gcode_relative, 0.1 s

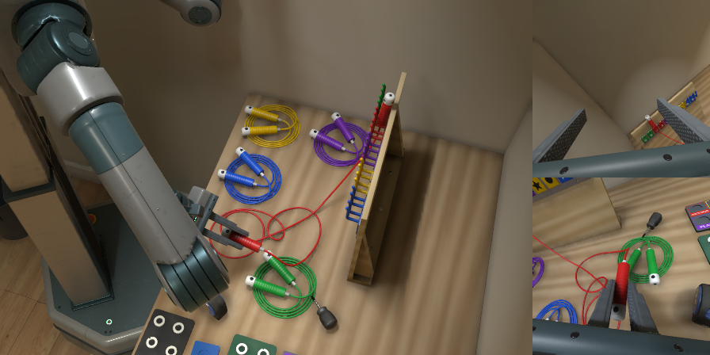R 333 -383 107, 66 -21 -72, -64 -65 -40, 23. L 564 -56 641, 64 -71 -29, -75 -51 -41, 128. Camera 181 -1086 1426, 17 53 -83, 95 -31 -1

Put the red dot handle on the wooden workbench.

T1 G91 G1 X-10.2 Y-3.2 Z-6.4 A-2.5 B1.5 C2.8 S12.5
